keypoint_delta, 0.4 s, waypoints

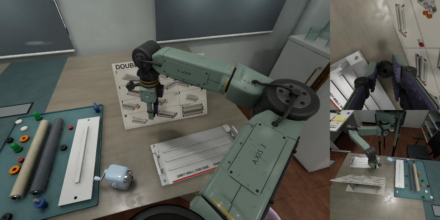R -53 459 448, -1 100 1, 17 -1 99, 22. Base. Head 2 45. Camera 1345, 0 70 71, 100 0 0

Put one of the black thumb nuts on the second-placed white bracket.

R657503513504500520498500477 B500500500 E501500
